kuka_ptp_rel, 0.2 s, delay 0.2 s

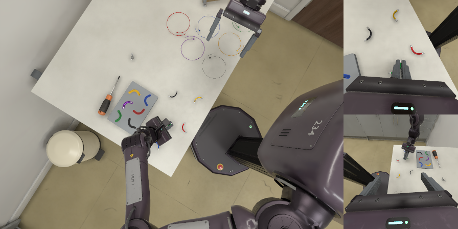R joints 62 69 -59 120 -66 29 -140, 390 -116 320, -12 73 -67, 97 23 9, 110. L joints 69 54 -113 90 -41 21 -164, 382 190 26, -18 -53 -83, -95 32 0, 4. Torso joints 832. Camera 353 214 940, 6 -7 -100, -78 -62 0

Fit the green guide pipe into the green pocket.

R: PTP_REL {A1 0.01, A2 -0.05, A3 -0.03, A4 -0.13, A5 -0.05, A6 0.03, A7 -0.08}
L: PTP_REL {A1 -0.25, A2 3.03, A3 2.48, A4 1.73, A5 1.27, A6 -1.78, A7 6.65}
L: GRIP(0.0)
